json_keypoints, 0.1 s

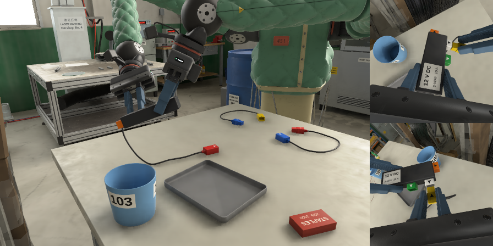R 918 -350 132, 71 45 -54, 31 -89 -33, 19. L 954 -259 159, 26 -37 -89, -95 -27 -16, 46. Camera 1476 -4 328, -88 -34 -34, -35 94 -3
{"right": {"points": [832.9, -403.8, 197.4, 912.0, -332.4, 138.8, 924.1, -366.9, 126.0]}, "left": {"points": [922.6, -214.2, 266.2, 922.7, -268.0, 154.0, 984.8, -250.1, 164.6]}}

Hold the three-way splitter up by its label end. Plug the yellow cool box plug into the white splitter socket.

{"right": {"points": [837.0, -402.0, 199.1, 919.2, -339.3, 137.4, 925.4, -357.2, 130.8]}, "left": {"points": [922.8, -213.7, 266.3, 927.5, -266.3, 155.0, 980.4, -251.1, 164.0]}}
